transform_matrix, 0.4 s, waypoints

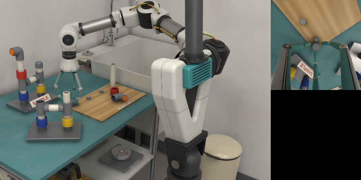R 631 -22 40, 0 0 -100, -49 87 0, 42, tips 0 -27 199, 25 14 199, -24 13 200. Base. Camera -472 880 759, 57 -70 -43, -76 -65 5
matrix: -0.871 -0.492 0.000 0.631 -0.492 0.871 -0.004 -0.022 0.002 -0.004 -1.000 0.040; gripper: 0.042; thumb: 0.000 -0.027 0.199; index: 0.025 0.014 0.199; middle: -0.024 0.013 0.200
base: 0.000 0.000 0.000

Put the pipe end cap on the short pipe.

matrix: -0.871 -0.491 0.001 0.632 -0.491 0.871 -0.003 -0.022 0.001 -0.003 -1.000 0.027; gripper: 0.027; thumb: 0.000 -0.018 0.199; index: 0.019 0.011 0.199; middle: -0.016 0.009 0.200
